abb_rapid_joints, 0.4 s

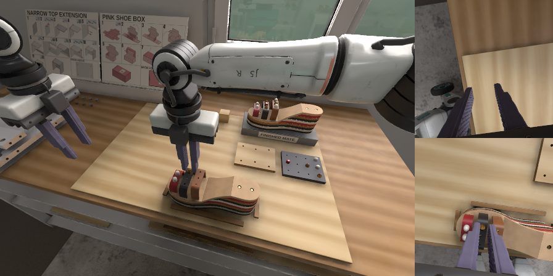R joints 104 -7 -98 77 -75 84 85, 409 110 115, 0 0 -100, -6 -100 0, 15. L joints 122 78 -112 111 100 -97 -61, 387 399 151, 0 0 -100, 100 -6 0, 40. Torso joints 268. Base. Camera 150 16 481, 70 13 -70, 19 -98 0
T_ROB_R: MoveAbsJ [103.6,-7.2,-98.4,76.6,-74.6,83.5,85.5], vmax, fine, tool0;
T_ROB_R: g_MoveTo 15.1;
T_ROB_L: MoveAbsJ [122.3,77.8,-112.0,110.6,99.5,-96.8,-61.2], vmax, fine, tool0;
T_ROB_L: g_MoveTo 39.6;
Set_torso [268.5];
Set_base [0.0,0.0,0.0];

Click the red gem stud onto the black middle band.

T_ROB_R: MoveAbsJ [103.3,5.0,-99.4,82.4,-75.5,84.0,79.0], vmax, fine, tool0;
T_ROB_R: g_MoveTo 18.1;
